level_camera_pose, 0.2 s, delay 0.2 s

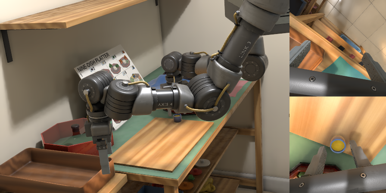R 65 645 1716, 0 100 0, -98 0 -19, 50. L -159 539 1118, 0 100 0, 2 0 -100, 110. Base. Camera 695, -3 31 95, 99 10 0
R516661679500600500402500481050 L460635529500600500502500400110 B500500500

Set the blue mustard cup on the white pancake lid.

R516664679
